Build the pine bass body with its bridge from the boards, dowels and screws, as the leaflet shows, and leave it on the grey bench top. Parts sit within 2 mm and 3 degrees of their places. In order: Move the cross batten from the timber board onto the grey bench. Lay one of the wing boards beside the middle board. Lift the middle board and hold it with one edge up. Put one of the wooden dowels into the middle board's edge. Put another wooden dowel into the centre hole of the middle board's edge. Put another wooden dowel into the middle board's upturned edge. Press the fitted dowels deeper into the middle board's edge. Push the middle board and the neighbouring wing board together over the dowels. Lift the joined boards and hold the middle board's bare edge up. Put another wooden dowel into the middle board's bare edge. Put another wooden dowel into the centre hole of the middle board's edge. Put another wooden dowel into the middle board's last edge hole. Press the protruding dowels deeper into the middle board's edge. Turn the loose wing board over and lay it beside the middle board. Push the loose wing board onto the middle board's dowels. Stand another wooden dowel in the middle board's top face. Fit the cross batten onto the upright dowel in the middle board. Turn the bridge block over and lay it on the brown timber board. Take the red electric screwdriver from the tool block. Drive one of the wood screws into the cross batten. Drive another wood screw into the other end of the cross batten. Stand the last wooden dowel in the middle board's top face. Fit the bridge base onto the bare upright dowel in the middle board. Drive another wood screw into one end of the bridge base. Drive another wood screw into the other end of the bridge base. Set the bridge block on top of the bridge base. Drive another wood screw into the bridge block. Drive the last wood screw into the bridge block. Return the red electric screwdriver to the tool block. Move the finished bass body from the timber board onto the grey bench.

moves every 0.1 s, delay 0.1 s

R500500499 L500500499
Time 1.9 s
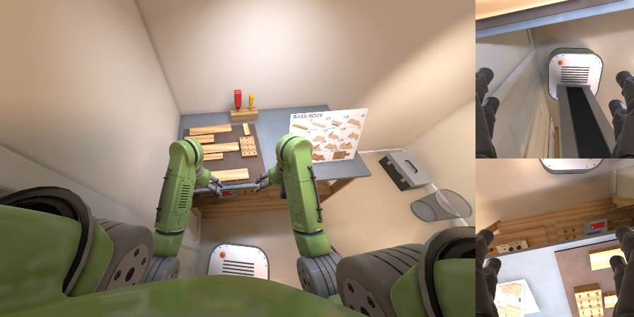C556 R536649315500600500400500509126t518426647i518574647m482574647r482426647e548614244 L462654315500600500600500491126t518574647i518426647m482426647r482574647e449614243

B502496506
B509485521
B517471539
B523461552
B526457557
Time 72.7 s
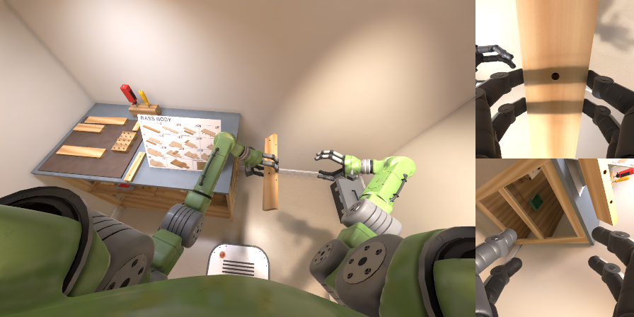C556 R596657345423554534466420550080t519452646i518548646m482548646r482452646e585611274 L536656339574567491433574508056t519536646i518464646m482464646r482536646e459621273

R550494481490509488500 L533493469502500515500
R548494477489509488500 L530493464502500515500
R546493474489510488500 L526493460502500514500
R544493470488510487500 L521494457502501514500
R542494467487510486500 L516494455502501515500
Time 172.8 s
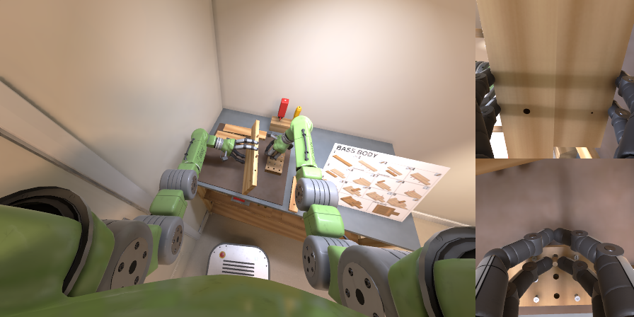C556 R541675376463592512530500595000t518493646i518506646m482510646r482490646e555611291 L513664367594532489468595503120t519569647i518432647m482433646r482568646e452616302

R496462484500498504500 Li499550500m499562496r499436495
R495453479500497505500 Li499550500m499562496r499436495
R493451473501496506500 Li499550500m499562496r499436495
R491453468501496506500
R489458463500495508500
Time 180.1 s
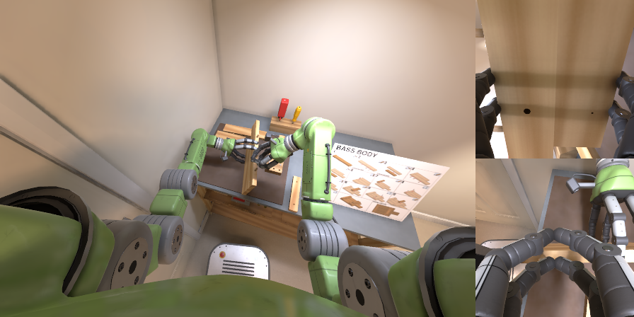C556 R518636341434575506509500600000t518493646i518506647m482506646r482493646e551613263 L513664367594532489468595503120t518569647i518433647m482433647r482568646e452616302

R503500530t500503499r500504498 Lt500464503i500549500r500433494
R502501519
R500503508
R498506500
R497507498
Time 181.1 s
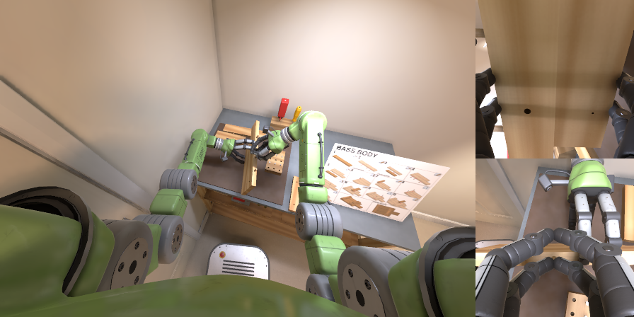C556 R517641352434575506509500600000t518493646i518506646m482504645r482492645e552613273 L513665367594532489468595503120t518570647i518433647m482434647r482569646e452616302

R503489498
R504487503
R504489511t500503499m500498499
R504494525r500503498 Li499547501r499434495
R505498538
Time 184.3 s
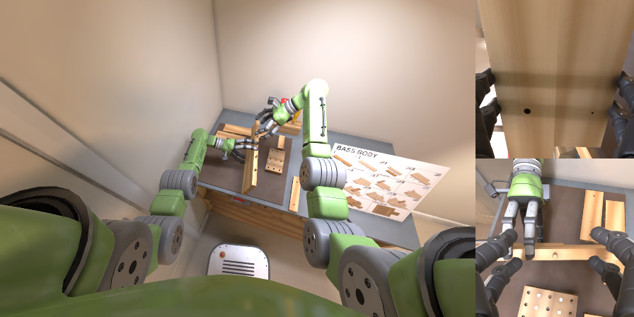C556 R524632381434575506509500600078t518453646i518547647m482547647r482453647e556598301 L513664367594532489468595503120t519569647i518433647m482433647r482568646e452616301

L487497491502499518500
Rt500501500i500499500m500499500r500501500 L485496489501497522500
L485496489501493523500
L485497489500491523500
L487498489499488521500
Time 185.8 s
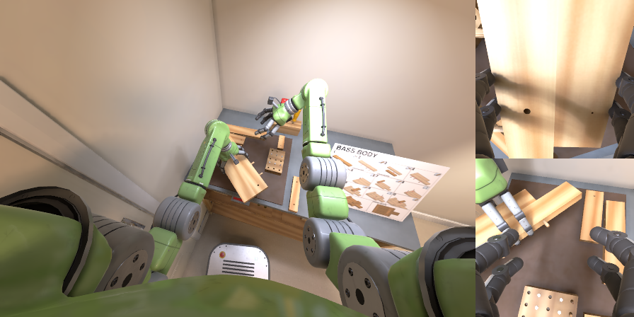C556 R523632382434575506509500600076t518454646i518546647m482546647r482454647e556598302 L492667356519598509418521447120t519569647i518433647m482433647r482568647e458610276

L485505491491480510500
L483506491493478507500
L482507490496476504500m499560496r499432494
L481509489498476501500
L481511489499477500500
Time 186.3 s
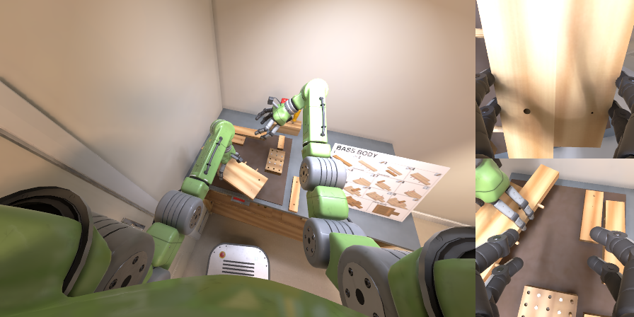C556 R523632381434575506509500600076t518454646i518546647m482546647r482454647e556598301 L484671351501600499444500417120t519569647i518433647m482433647r482568647e459607278

L484519491500481500500i499547501m499560497
L490526494500487499500
L495527496500494499500
L498521498
L500511499
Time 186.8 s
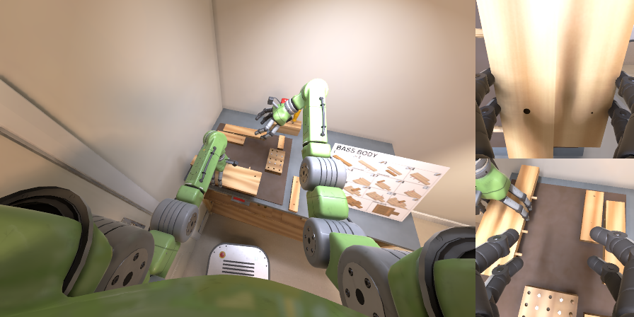C556 R523632382434575506509500600076t518454646i518546647m482546647r482454647e556598302 L477683348502600499471499404120t519569647i518433647m482433647r482568647e457611274

hold
L500498498501500500500
L500498498
hold
hold
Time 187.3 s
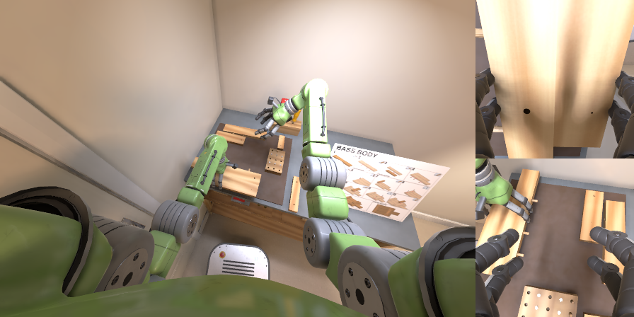C556 R523632382434575506509500600076t518454646i518546647m482546647r482454647e556598302 L477686348502600499471500404120t519569647i518433647m482433647r482568647e457612274

L500500499t501473504i499536503m499550500r499443499
L500503500500499499500t501479504i499528504m499542503r499453502
L500507500t501483504i499523504m499536503r499460503
L499508500t500486504i499520504m499532504r499466504
L499507500t500489503i499518504m499529504r499470504
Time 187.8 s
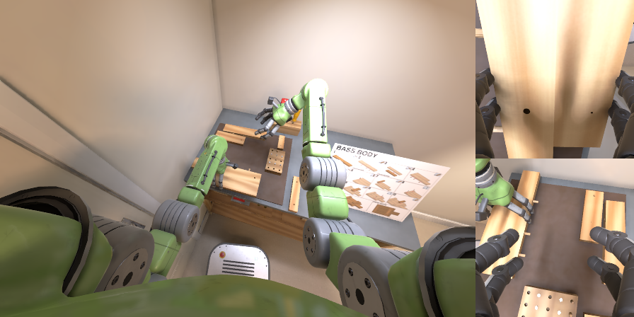C556 R523632382434575506509500600076t518454646i518546647m482546647r482454647e556598302 L477688348502600499472500404121t519569647i518432647m482432647r482568647e457613274

L500506499t500490502i500516503m499527504r500472504
L500503498t500491502i500515503m499525504r500474504
Lt500492502i500514503m499524504r500476504
Lm499523504r500477504
Li500513503m499522504
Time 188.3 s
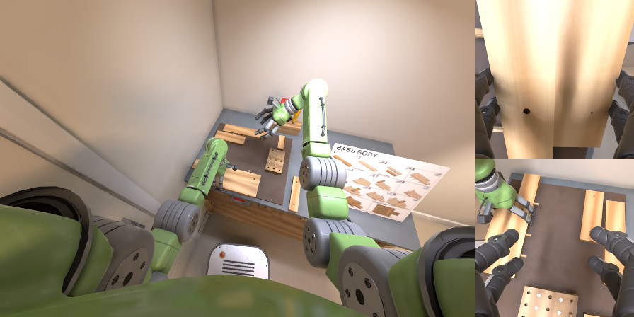C556 R523632382434575506509500600076t518454646i518546647m482546647r482454647e556598302 L477691348502600499472500404122t519569647i518431647m482432646r482568647e457614275

Li500512503m499522504r500478504
Lm499521504
Lt500492502m499521504
L500500499t500493502i500511503m499519504r500481504
R504500498500501498500 Lt500497501i500505501m500509502r500492502
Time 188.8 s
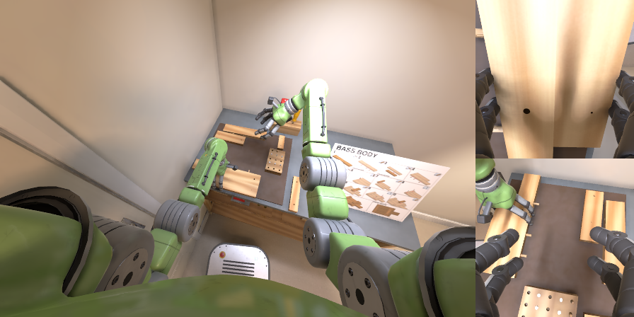C556 R523632382434575506509500600076t518454646i518546647m482546647r482454647e556598302 L477691348502600499472500404123t519570647i518431647m482431646r482569647e457614275

R510501497499503496500 Lt500501500i500499500m500500501r500500501
R518503495498504494500 L500498499m500499500r500501500
R524505494497505492500 L500495499t500501500i500498500m500499500r500501500
R526506494497506491500 L500489499t500502500i500498500m500499500r500501500
R527506493497507490500 L500483499t500504499i500497500m500497500r500503500
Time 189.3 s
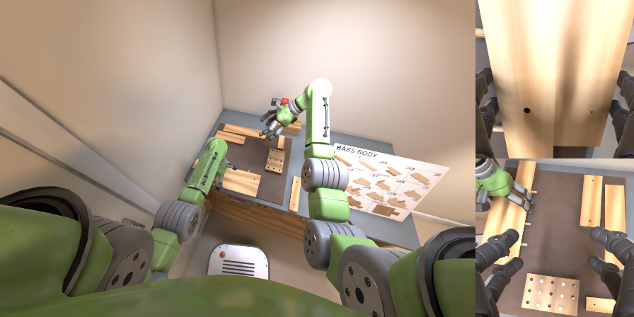C556 R531633381441580507515502599076t518454646i518546647m482546647r482454647e557598300 L477691349502600499472500404126t519572647i518429646m482429646r482571646e457614275

R527506493496506490500 L499478498t500505499i500495499m500494499r500506499
R526505494496506490500 L499475499t500503499
R526506494497506490500 L505477501500501500500
R526506494497506490500 L513481505500503500500t500500499
R526506494497506490500 L523480509499505500500
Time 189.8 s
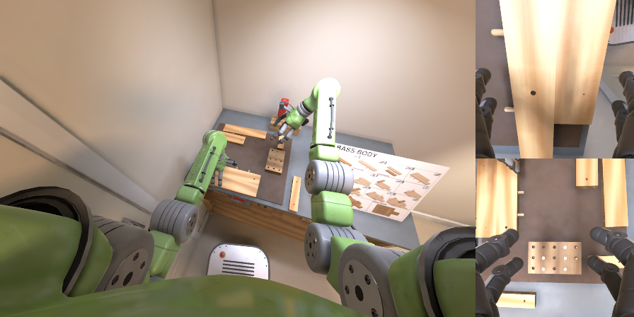C556 R546637378457590508527504596076t518454646i518546647m482546647r482454647e559598298 L478680349503600500471501404126t519577646i518424645m482423645r482577645e457610274

R526506494496506490500 L531476512499506500500
R527506494496506490500 L535472513500506500500r500499500
R527506494497506490500 L536472513500506500500
R526506494497506490500 L535472512500507500500
R526505494497506490500 L535471512500507500500
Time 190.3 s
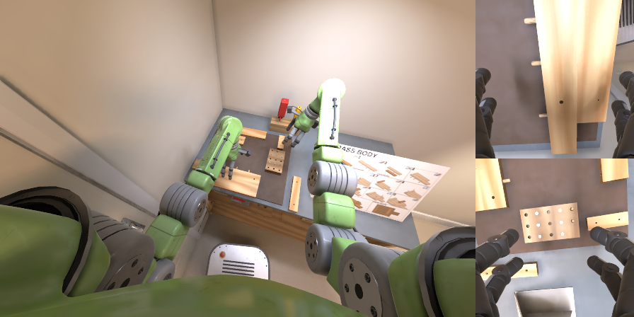C556 R561641375475597506539504592076t518454646i518546647m482546647r482454647e561597297 L494667355502600499462500408126t519577645i518424645m482423645r482577645e464603284

R525505494497506490500 L535471513501507500500
R525506494497507490500 L535471513501506499500
R524506494497506491500 L532474512500506499500
R521505495497505492500 L528477511500505499500
R516503496498504493500 L522481508500504500500
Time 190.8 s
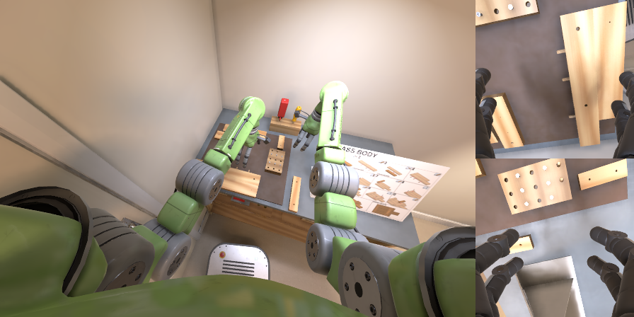C556 R575645373492600503550502587076t518454646i518546647m482546647r482454647e562598297 L512653363502600499451500413126t519577645i518424645m482423645r482577645e475593295

R512502496498503494500 L516485505501503500500
R507501497 L509491502501502499500
L503496500
L499498499
hold
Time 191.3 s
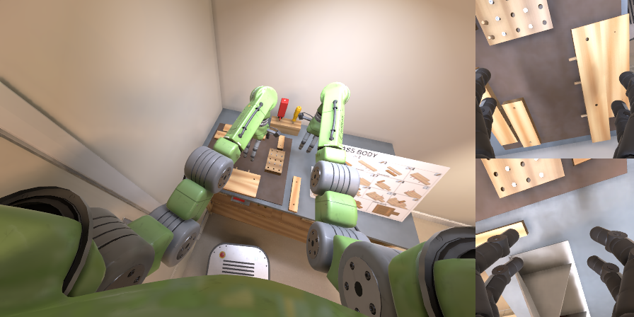C556 R581647372500600500553500585076t518454646i518546647m482546647r482454647e563599298 L520646366502600499446500416126t519577645i518424645m482423645r482577645e480587299

hold
hold
hold
R498499499 L498500499
Re499510503 Le502523505
L498499499
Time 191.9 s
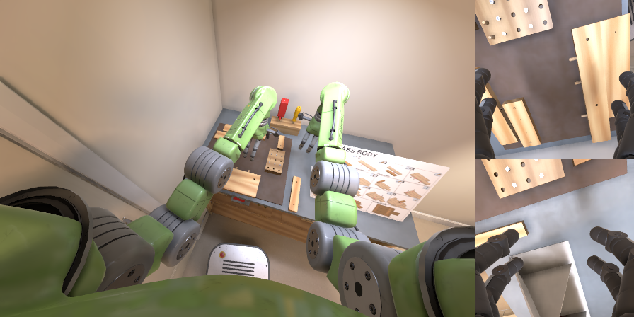C556 R581647372500600500553500585076t518454646i518546647m482546647r482454647e563599298 L520646366502600499447500415126t519577645i518424645m482423645r482577645e480587299

Re500507502 L498500499
hold
B501500502
B503499511
B507497526
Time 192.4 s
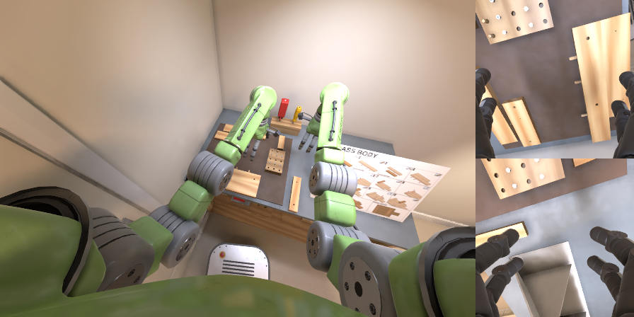C556 R581647372500600500553500585076t518454646i518546647m482546647r482454647e563601298 L520646366502600499447500416126t519577645i518424645m482423645r482577645e480593300

R498499500 B511495543
B515494556
B518493564
B519492568
B519493568
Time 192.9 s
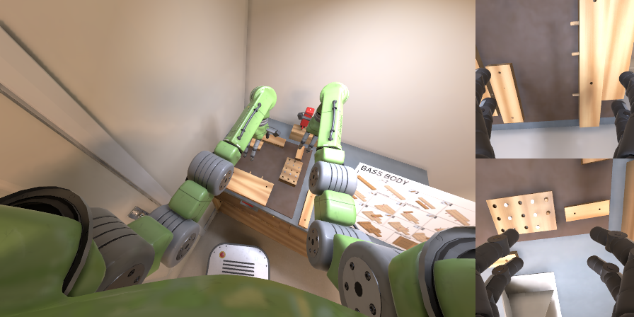C556 R581647372500600500553500585076t518454646i518546647m482546647r482454647e564600296 L520647366502600499447500415126t519577645i518424645m482423645r482577645e481593300

B517494563
B514495553
B510495540
B506497524
hold
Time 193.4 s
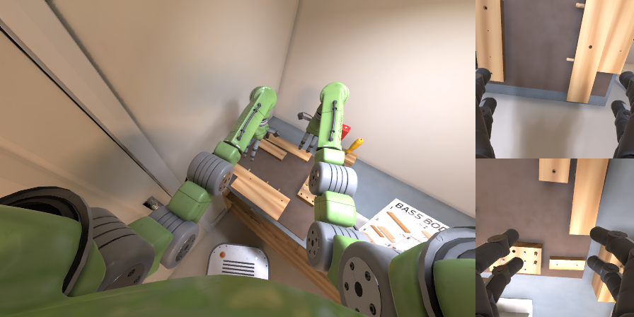C556 R581647371500600500553500585076t518454646i518546647m482546647r482454647e564600296 L520647365502600499446500416126t519577645i518424645m482423645r482577645e481593299

hold
hold
hold
hold
hold
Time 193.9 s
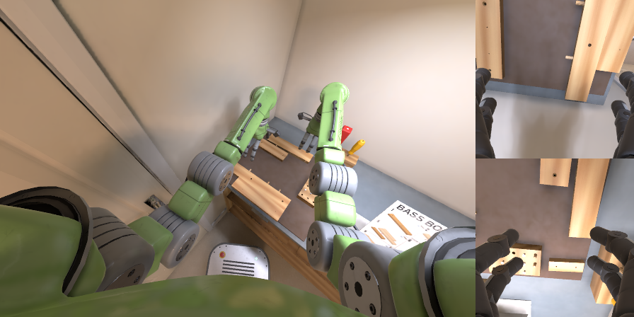C556 R581647372500600500553500585076t518454646i518546647m482546647r482454647e563600299 L520646366502600499446500416126t519577645i518424645m482423645r482577645e480593300

hold
hold
hold
R499500498 L499500498
R499504498e500505502 L499505499e501505502
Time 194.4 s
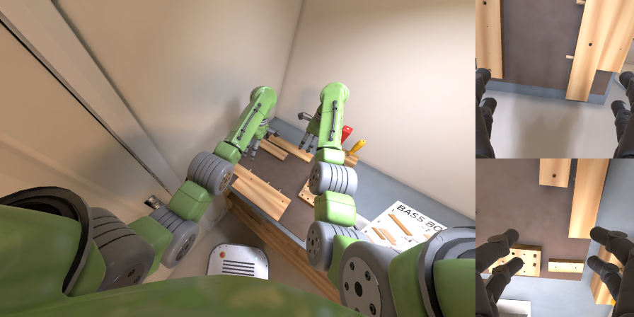C556 R581647372500600500553500585076t518454646i518546647m482546647r482454647e563600298 L520646366502600499446500416126t519577645i518424645m482423645r482577645e480593300

R499511499e500512502 L498512499e501512502
R499519499e500518502 L498519499e500518502
R499524500e500521502 L499524499e500522502
R498525499e500523502 L499525499e501524502
R498523498e500524502 L499523499e501523502
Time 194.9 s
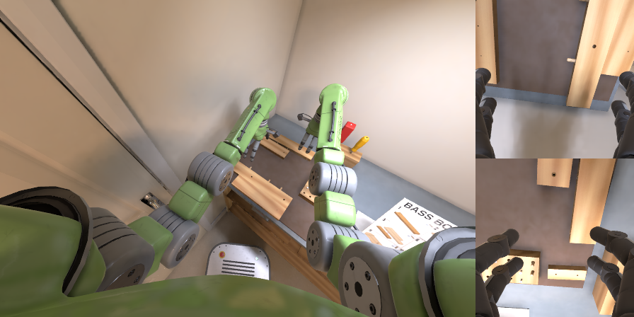C556 R581648372500600500553500585076t518454646i518546647m482546647r482454647e563600298 L520648366502600499446500416126t519577645i518424645m482423645r482577645e480592300

R499522498e500523502 L499522499e500523502
R499521498e501522502 L499520498e500522502
R499520499e500521502 L499521498e500522502
R499520499e500521502 L499521499e501521502
R499521499e500521502 L499521499e501521502
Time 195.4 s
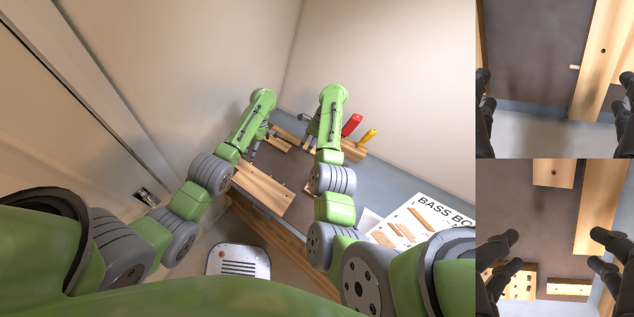C556 R581648372500600500553500585076t518454646i518546647m482546647r482454647e563600298 L520648366502600499446500416126t519577645i518424645m482423645r482577645e480593300

R499521499e500521502 L499520499e500521502
R499518499e500520502 L499518499e500520502
R499513499e500517502 L498514499e501517502
R499506499e500509502 L499506499e501510502
Re500503502
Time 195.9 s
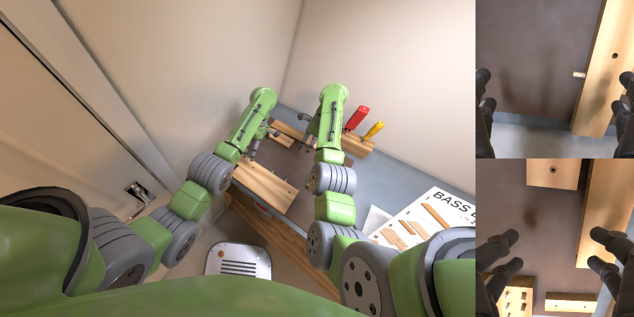C556 R581647372500600500553500585076t518454646i518546647m482546647r482454647e563600298 L520647366502600499447500415126t519577645i518424645m482423645r482577645e480593300

hold
hold
hold
R509496505500502500500 Lt500495502i500504501m500505501r500496501
R520494511500504500500 Lt500489502i500510501m500511501r500491501
R528496516500505500500 L499500499t500488501i500511501m500511501r500489501
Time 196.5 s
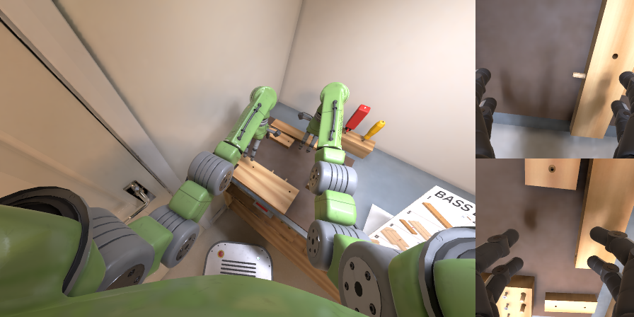C556 R583646373500600500554500584076t518454646i518546647m482546647r482454647e564600300 L520647366502600499446500416126t519576645i518424646m482424645r482576645e480594300

R531501517500505499500 Lt500489500i500512500m500511500r500488500
R526505515501504499500 Lt500492500i500512500m500512500r500488500
R517508509 Lt500494500i500512500m500512500r500488500
R507506503 Lt500495500i500512500m500512500r500487500
R501502500 Lt500495500i500511500m500511500r500489500
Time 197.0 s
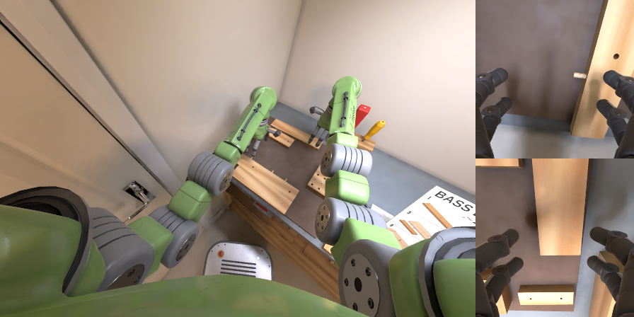C556 R596648381500600499560501580076t518454646i518546647m482546647r482454647e571593308 L520647366502600499446500416100t519559647i518443647m482443646r482557646e480594300

Lt500494500i500505500m500505500r500494500
Lt500492500i500504500m500504500r500496500
Li500501500m500501500r500499500
Lt500499500i500508500m500508500r500492500
R499502500500501500500 Lt500501500i500501500m500501500r500499500
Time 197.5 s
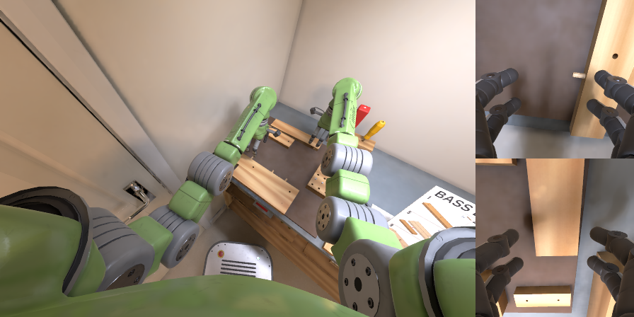C556 R597649382500600500560500580076t518454646i518546647m482546647r482454647e572593308 L520647366502600499446500416080t519549647i518453647m482453646r482547646e480594300

R500507500 Lt499500500i500501500m500501500
R499512500 Lt500496500i500498500m500498500
R499516499
R499516499 Li500499500m500499500
R499514498
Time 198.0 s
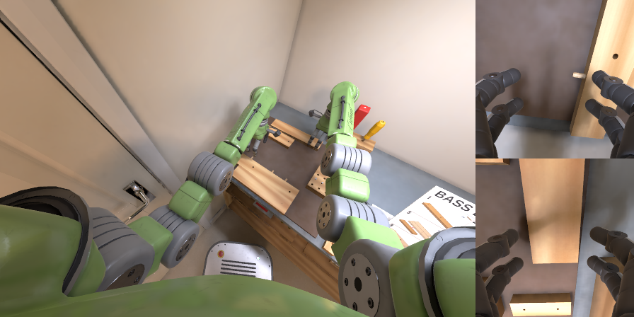C556 R597654382500600499561500579076t518454646i518546647m482546647r482454647e572594309 L520647366502600499446500416076t518547647i518455647m482455647r482545646e480594300

R499510498
R499508498
hold
R499500499
hold
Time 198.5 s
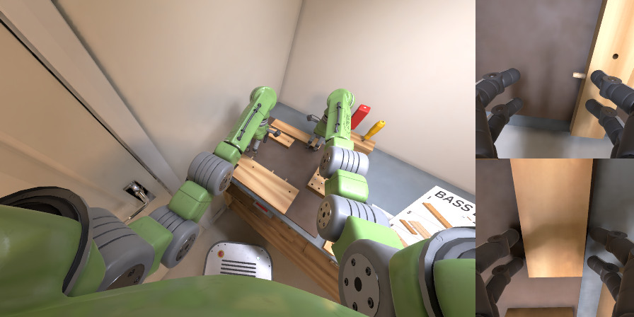C556 R597660382500600500561500579076t518454646i518546647m482546647r482454647e572597309 L520647366502600499446500416075t519546647i518455647m482455646r482545646e480594300

hold
Rt500502500i500499500m500498500r500502500
Rt500507500i500493500m500492500r500507500
Rt500512500i500489500m500488500r500511500
Rt500511500i500489500m500488500r500512500
Rt500503499i500495499m500495499r500505499
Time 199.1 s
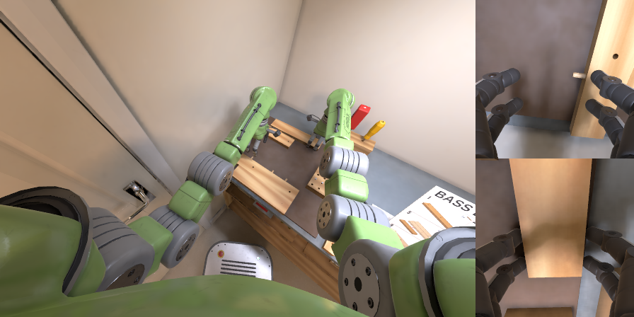C556 R597660382500600500561500579061t518462647i518539647m482539647r482461647e572597309 L520647366502600499446500416075t519546647i518455647m482455646r482545646e480594300

Rt500514497i500479495m500478495r500520495
Rt500527492i500461487m500460487r500538487
Rt500534489i500453481m500452481r500547481
hold
hold
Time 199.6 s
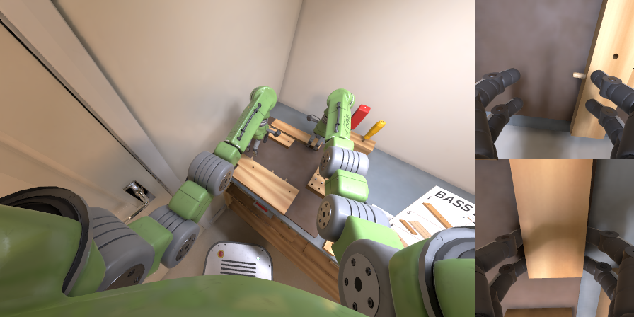C556 R597660382500600500561500579056t518464646i518536646m482536646r482464646e572597309 L520647366502600499446500416075t519546647i518455647m482455646r482545646e480594300

Rt500533489
hold
R498498498
hold
hold
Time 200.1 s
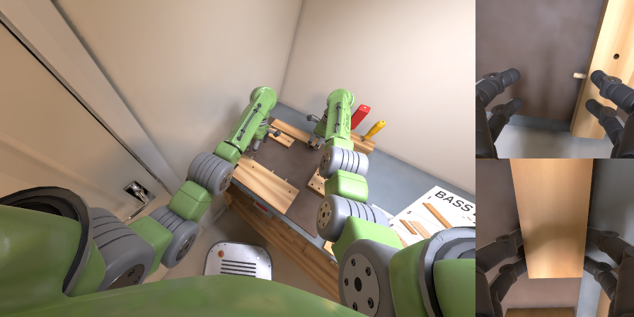C556 R597660382500600500561500579056t518464646i518536646m482536646r482464646e572597309 L520647366502600499446500416075t519546647i518455647m482455646r482545646e480594300

hold
R499487498 L497497496
R498475497 L495495493
R495464493 L493493489
R491460486e496495493 L492491486e498501497
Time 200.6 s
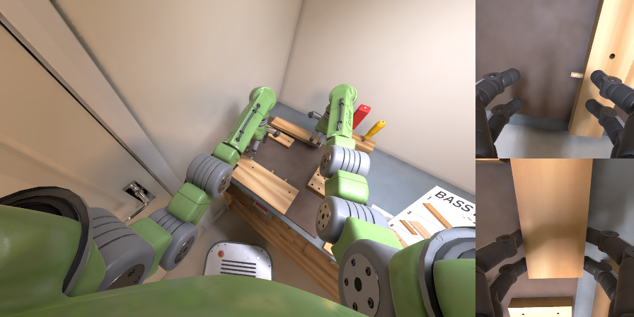C556 R597653381501600500561500579056t518464646i518536646m482536646r482464646e571595308 L519646364502600499447500415075t519546647i518455647m482455646r482545646e479594299

R484468474 L493491485
R478482464 L493492486
R475490458 L492491486
R474490458 L492491486
R474491458 L492492486
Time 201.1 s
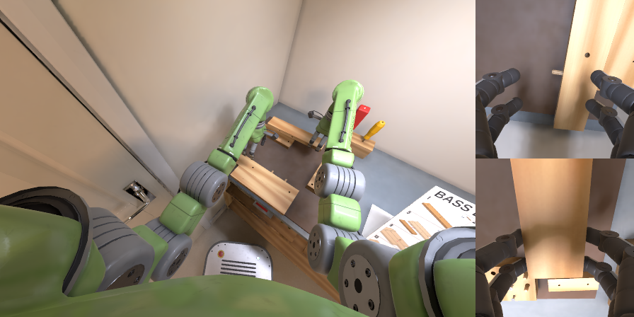C556 R588641366501600501561498579056t518464646i518536646m482536646r482464646e566599296 L516641358502600499446501416075t519546647i518455647m482455646r482545646e476595293

R474491459 L492492487
R476492463 L493492488500501500500
R479493467 L494493490
R484494474 L496494492
R488496481 L497496494
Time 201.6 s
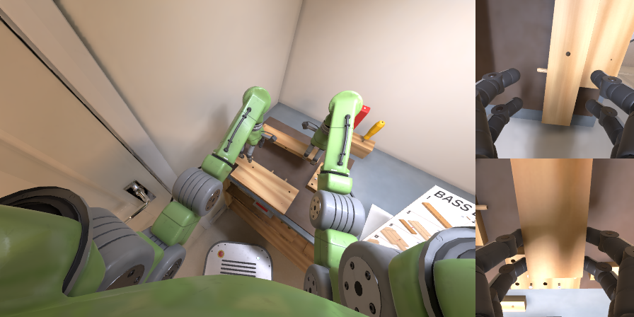C556 R576637347501600501561498579056t518464646i518536646m482536646r482464646e558600277 L513637352502600500446501416075t519546647i518455647m482455646r482545646e473594288

R493498490 L498498496
R497499496
hold
hold
hold
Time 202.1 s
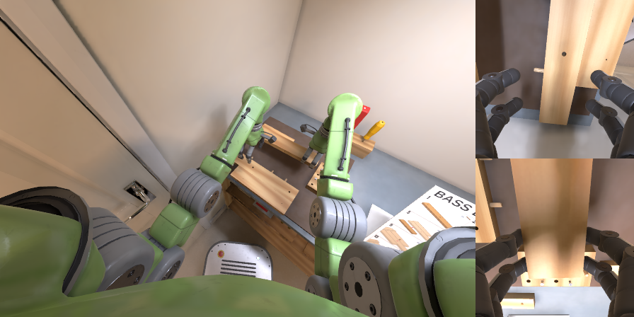C556 R574637343501600500561500579056t518464646i518536646m482536646r482464646e556599272 L512637351502600499446500416075t519546647i518455647m482455646r482545646e473593287

R499499498501500501500
hold
L499499498
hold
L499499499
R499498499
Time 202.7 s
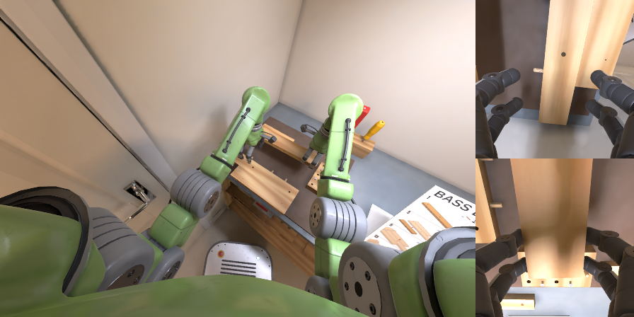C556 R574637343500600500561500579056t518464646i518536646m482536646r482464646e556599272 L512637351502600499446500416075t519546647i518455647m482455646r482545646e472593287

hold
R499497499 L499498499
R499493499e501497502 L499493499e501494502
R499486499e501490502 L499486499e501487502
R499479499e500482502 L499480499e501481502
R499473499e500477502 L499475498e501477502
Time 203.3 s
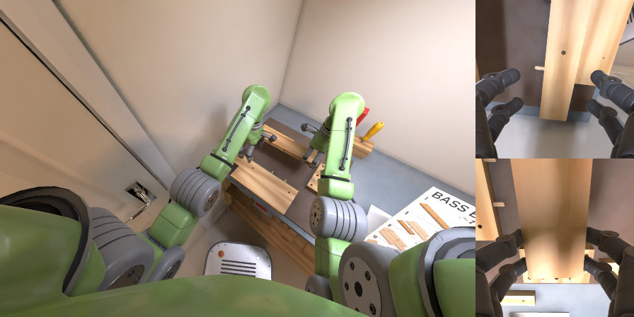C556 R574635343500600500561500579056t518464646i518536646m482536646r482464646e556600272 L512635351502600499446500416075t519546647i518455647m482455646r482545646e472593287

R499473499e501476502 L499474498e501475502
R499474499e500476502 L499475499e501475502
R499475499e500477501 L499476499e501476502
R499477499e500478501 L499477499e500478502
R499478499e500479501 L499478499e500479501
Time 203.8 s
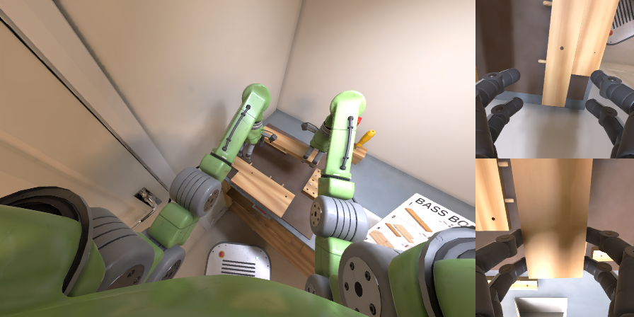C556 R574634343500600500561500579056t518464646i518536646m482536646r482464646e556599272 L512634351502600499446500416075t519546647i518455647m482455646r482545646e473593287

R499478498e500479501 L499479498e500479501
R499477498e500479501 L499478498e500478502
R499477499e500479501 L499478498e501479502
R499478499e500479502 L499478499e501479502
R499478499e500479501 L499479499e501479502
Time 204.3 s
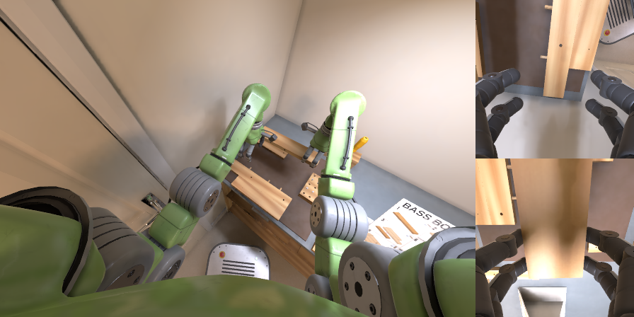C556 R574634343500600500561500579056t518464646i518536646m482536646r482464646e556599272 L512634351502600499446500416075t519546647i518455647m482455646r482545646e473593287

R499479499e500479501 L499480499e501480502
R499483499e500482501 L499483499e500482501
R499489498e500489501 L499490499e500488501
Le500495502
hold
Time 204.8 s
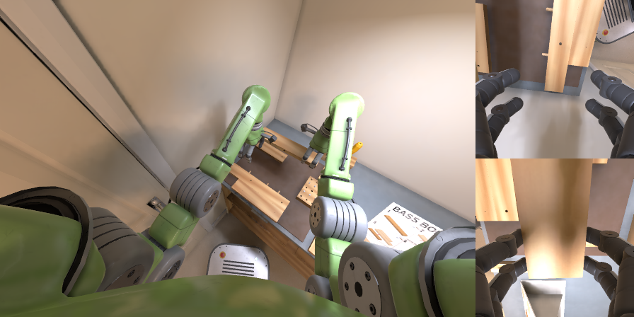C556 R574636343500600500561500579056t518464646i518536646m482536646r482464646e556599272 L512636351502600499446500416075t519546647i518455647m482455646r482545646e473592287

L499498499
hold
R499498499
B499500498
B494501490
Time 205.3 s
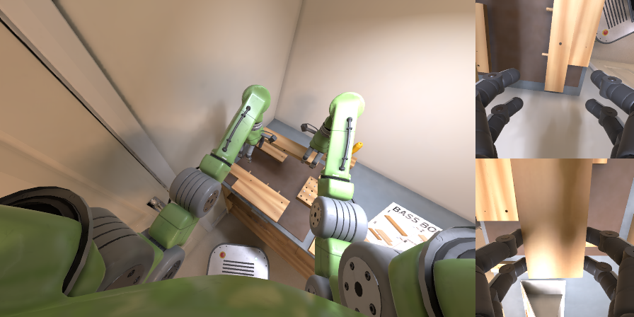C556 R574636343500600500561500579056t518464646i518536646m482536646r482464646e556599272 L512636351502600499446500416075t519546647i518455647m482455646r482545646e472592286

L499499498 B487503478
L499498496500500500500 B480505464
B473507452
B467509441
B462510433
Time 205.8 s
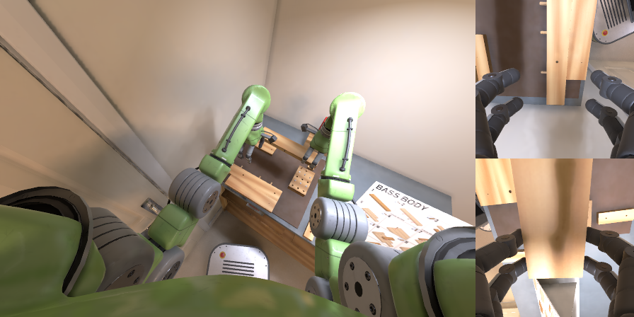C556 R574636342500600500561500579056t518464646i518536646m482536646r482464646e555598273 L512636349502600499446500416075t519546647i518455647m482455646r482545646e471591286

B460511428
B458512425
B458513423
B459512425
B461511430
